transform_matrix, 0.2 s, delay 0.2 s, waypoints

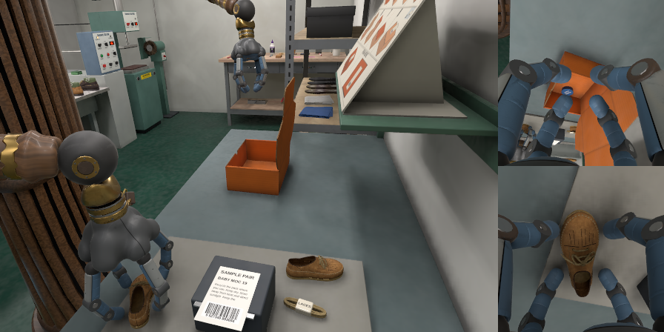R 479 -485 35, 8 2 -100, 88 -47 6, 79, tips 0 -49 179, 49 0 179, 0 49 179, -49 0 179. L 598 322 249, 10 -29 -95, 47 86 -21, 40, tips 0 30 179, 30 0 179, 0 -30 179, -30 0 179. Base. Camera 757 -877 500, -13 89 -44, 99 13 -4
right matrix: 0.471 0.879 0.082 0.479 0.881 -0.473 0.021 -0.485 0.057 0.062 -0.996 0.035; gripper: 0.079; thumb: 0.000 -0.049 0.179; index: 0.049 0.000 0.179; middle: 0.000 0.049 0.179; ring: -0.049 0.000 0.179
left matrix: -0.879 0.466 0.103 0.598 0.421 0.859 -0.292 0.322 -0.224 -0.214 -0.951 0.249; gripper: 0.040; thumb: 0.000 0.030 0.179; index: 0.030 0.000 0.179; middle: 0.000 -0.030 0.179; ring: -0.030 0.000 0.179
base: 0.000 0.000 0.000

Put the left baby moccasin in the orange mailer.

right matrix: 0.471 0.879 0.082 0.479 0.881 -0.474 0.021 -0.485 0.057 0.062 -0.996 0.036; gripper: 0.064; thumb: 0.000 -0.041 0.179; index: 0.041 0.000 0.179; middle: 0.000 0.042 0.179; ring: -0.041 0.000 0.179
left matrix: -0.879 0.466 0.102 0.598 0.421 0.859 -0.292 0.322 -0.224 -0.214 -0.951 0.249
base: 0.001 0.000 0.001
